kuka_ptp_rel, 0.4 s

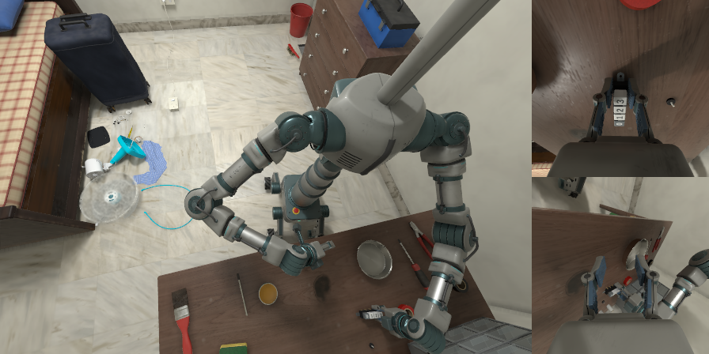R joints 46 55 -62 123 95 -59 28, 347 -83 887, -12 71 -69, -36 62 70, 49. L joints 62 17 -65 63 58 -88 -51, 591 125 783, 0 -1 -100, 100 0 0, 23. Torso joints 356. Base. Camera 355 -361 1640, -37 9 -92, 5 100 7

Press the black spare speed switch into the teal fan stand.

R: PTP_REL {A1 0.13, A2 1.01, A3 0.09, A4 2.97, A5 -7.09, A6 2.67, A7 -1.41}
L: PTP_REL {A1 4.12, A2 1.70, A3 0.80, A4 4.85, A5 4.12, A6 -6.04, A7 3.58}
L: GRIP(0.0)
